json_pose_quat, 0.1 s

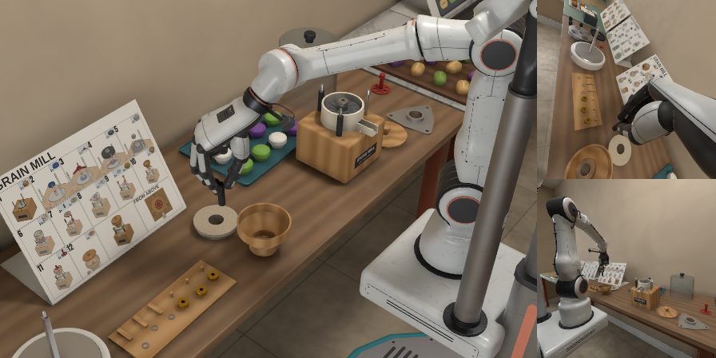R 480 306 228, 1 1 -100, 61 79 1, 4, tips 22 53 176, 34 78 178, 9 78 177, -14 61 79, -31 59 73. Base. Camera -419 1211 1275, 50 -59 -63, -76 -65 1
{"arm": {"position": [0.480, 0.306, 0.228], "rotation": [0.001, 0.323, 0.946, 0.007], "gripper": 0.004, "thumb": [0.022, 0.053, 0.176], "index": [0.034, 0.078, 0.178], "middle": [0.009, 0.078, 0.177], "ring": [-0.014, 0.061, 0.079], "little": [-0.031, 0.059, 0.073]}, "base": [0.000, 0.000, 0.000]}

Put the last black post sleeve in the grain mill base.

{"arm": {"position": [0.480, 0.264, 0.237], "rotation": [0.000, 0.398, 0.917, 0.003], "gripper": 0.000, "thumb": [0.023, 0.062, 0.173], "index": [0.032, 0.072, 0.176], "middle": [0.009, 0.075, 0.176], "little": [-0.030, 0.059, 0.073]}}
